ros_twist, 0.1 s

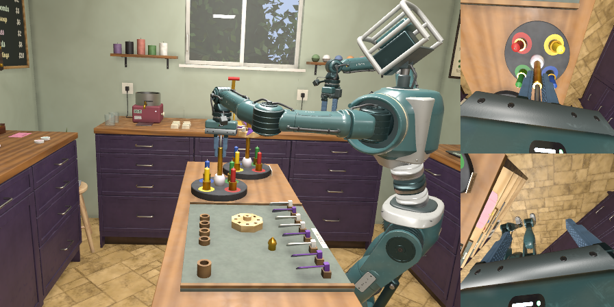R 383 -291 1139, 0 0 -100, 0 -100 0, 110. L 553 290 1028, -1 1 -100, 88 47 0, 18. Base. Camera -249 1377 1368, 56 -80 -24, -81 -58 4

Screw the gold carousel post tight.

right_twist: {linear: {x: 0.000, y: 0.000, z: 0.000}, angular: {x: 0.00, y: 0.00, z: 0.00}}
right_gripper: {position: 0.110}
left_twist: {linear: {x: -0.004, y: 0.000, z: 0.000}, angular: {x: 0.00, y: 0.00, z: -1.91}}
left_gripper: {position: 0.013}
cmd_vel: {linear: {x: 0.000, y: 0.000}, angular: {z: 0.00}}
